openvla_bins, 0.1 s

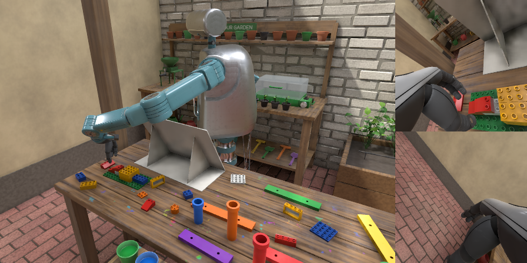R 99 -352 1908, 2 92 40, -94 -12 32, 96, tips 15 -12 123, 21 106 124, 4 106 125. L -388 116 1156, 3 92 40, 4 40 -92, 44, tips 15 -18 124, 24 -76 125, 6 -76 125. Base. Camera 654, -2 -92 -40

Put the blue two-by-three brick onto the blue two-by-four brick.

128 128 128 128 128 128 255 128 128 128 128 128 128 128 128 128 124 127 127 127 116 122 116 128 128 128 128 128 128 128 128 128 128 128 128
